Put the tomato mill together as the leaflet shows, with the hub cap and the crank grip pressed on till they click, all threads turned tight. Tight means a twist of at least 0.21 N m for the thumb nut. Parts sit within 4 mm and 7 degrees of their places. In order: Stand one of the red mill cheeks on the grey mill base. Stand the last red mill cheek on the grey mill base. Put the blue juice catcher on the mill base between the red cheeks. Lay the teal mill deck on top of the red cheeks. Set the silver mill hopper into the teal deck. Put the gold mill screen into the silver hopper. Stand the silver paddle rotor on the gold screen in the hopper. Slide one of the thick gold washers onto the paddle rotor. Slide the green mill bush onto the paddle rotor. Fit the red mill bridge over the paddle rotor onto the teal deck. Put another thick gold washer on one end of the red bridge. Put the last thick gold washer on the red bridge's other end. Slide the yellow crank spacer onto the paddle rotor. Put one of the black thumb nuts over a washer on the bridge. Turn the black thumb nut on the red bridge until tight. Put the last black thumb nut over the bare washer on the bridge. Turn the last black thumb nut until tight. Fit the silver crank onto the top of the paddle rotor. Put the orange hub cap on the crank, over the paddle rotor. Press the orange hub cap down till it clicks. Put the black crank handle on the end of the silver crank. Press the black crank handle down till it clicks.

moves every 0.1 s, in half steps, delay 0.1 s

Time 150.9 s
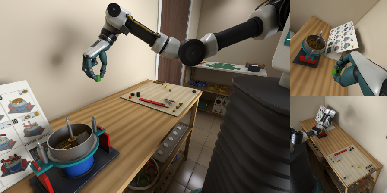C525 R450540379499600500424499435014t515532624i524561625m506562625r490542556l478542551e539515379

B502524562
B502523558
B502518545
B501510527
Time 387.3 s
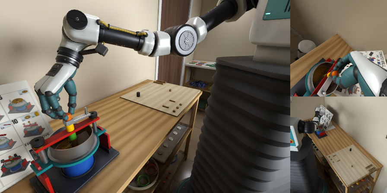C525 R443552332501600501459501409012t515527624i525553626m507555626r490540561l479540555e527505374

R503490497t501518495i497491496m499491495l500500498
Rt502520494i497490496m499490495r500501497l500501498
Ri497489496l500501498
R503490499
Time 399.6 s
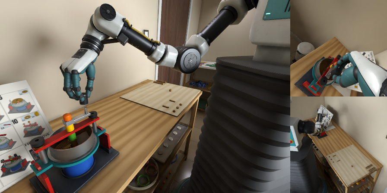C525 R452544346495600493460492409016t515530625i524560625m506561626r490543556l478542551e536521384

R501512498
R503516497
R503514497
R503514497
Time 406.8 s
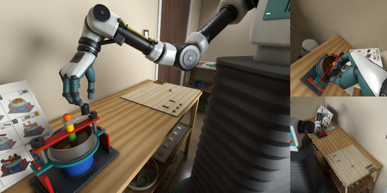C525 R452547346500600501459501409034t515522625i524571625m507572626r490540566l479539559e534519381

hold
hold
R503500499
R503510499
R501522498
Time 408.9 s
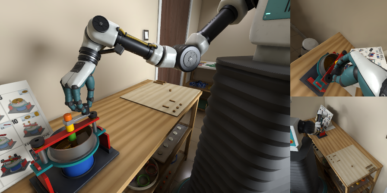C525 R452553346500600500459500409017t515531625i524562626m506563626r491540563l479539557e535520382

R503492497t501516495m500491496r500500497l501501497
R503486493
R502480490i498493497r500500497l500500498
R501480492t501516495r499500497l500500498
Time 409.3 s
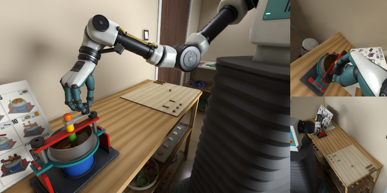C525 R452552345500600501459501409016t515531625i524562626m506563626r491540561l479540554e535519381

R502484494t501517495i498492497m499490496l500500498
Rt501518494i499490497m499488495r500501498
Rt501519493i499489496m499487494l500501499
Rm500486494l500501499
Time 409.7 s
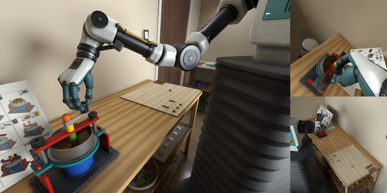C525 R452551344500600501459501409016t515532624i524562626m506564626r490540558l479540552e535519381

Rr499501499
Rl500501499
hold
R502496501r500502499
R499500502
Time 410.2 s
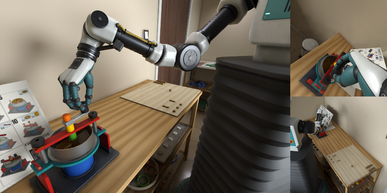C525 R452551344500600501459501409016t516532624i525562625m507564627r490541557l478542551e535519381

R499502502
R502504501
R504506500t501516495i498492497m499488494
R507506499t501510498i498495499m499492497
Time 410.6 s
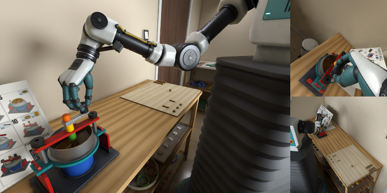C525 R451552345500600501459501409016t515532624i524561625m507563626r490543556l478542551e535519381

R505504498t500504499i500499500m500498499
R505502498t500500499i501501500m501502500
Rt500498500i501504500m501504501
Rt500496500i500505500m500506501
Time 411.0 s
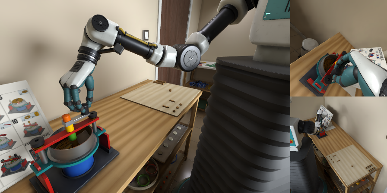C525 R452553345500600500459500409019t515529624i525562625m507565626r490543556l478542551e535520381

Rt500492500i499509500m500509500r500500503l500499504
R503494499i499506500m500505499r500499504l500499503
R503472499t500496500m500502499r500498507l501498506
R506448501l500499503
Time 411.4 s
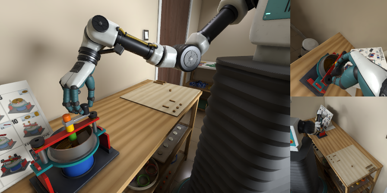C525 R452553345500600501459501409034t515522624i524571625m507572626r490542559l478541554e535519381

R528436512r500500503l500500503
R554442526t500501500r500500502l500500502
R572450535r500500502
R579456539
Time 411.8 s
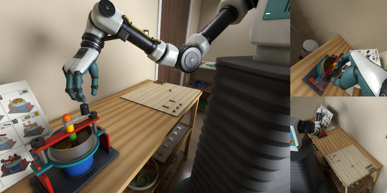C525 R459541348500600500459500409034t515522625i524571625m507572626r490541564l478540558e539524382

R583462540r500499501l501500501
R581466539
R568472534
R551478524
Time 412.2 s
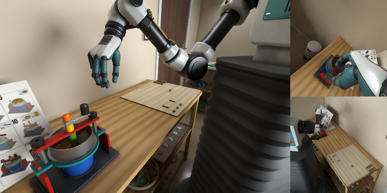C525 R475534356499600500459500409034t515522624i524571625m507572626r490540566l479539559e547531386

R528488512
R512494503
hold
hold
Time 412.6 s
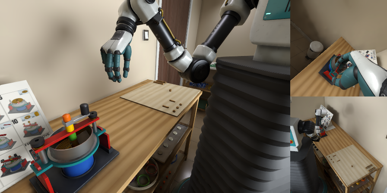C525 R480532359500600501459500409034t515522624i524571625m507572626r490540566l479539559e548532387

hold
hold
hold
hold
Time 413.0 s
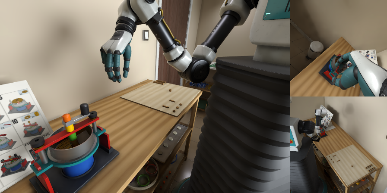C525 R480532359500600501459501409034t515522624i524571625m507572626r490540566l479539559e548532387

hold
hold
hold
hold
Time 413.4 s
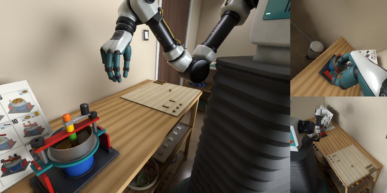C525 R480532359500600501459501409034t515522624i524571625m507572626r490540566l479539559e548532387

done
